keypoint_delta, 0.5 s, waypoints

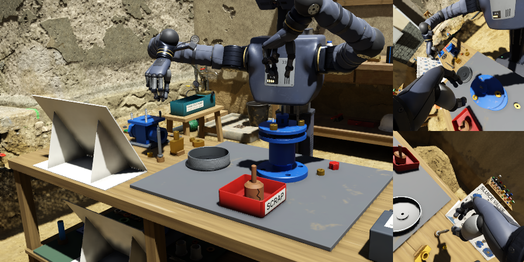R -132 289 1477, 0 100 -1, -40 0 -92, 22, tips 15 29 124, 24 65 125, 6 65 125, -10 40 66, -22 39 60. L 240 188 1250, 0 100 -1, 64 -1 -77, 33, tips 15 -23 125, 24 -71 126, 6 -71 125, -10 -40 66, -22 -39 59. Camera 536, -1 27 96, 100 5 0

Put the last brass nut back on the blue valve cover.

R502499499501501505497501497t501499500i500500500m500500500r500500500l500500500 L619508513516500530481499472t500500500m501500501r500500500l500500500
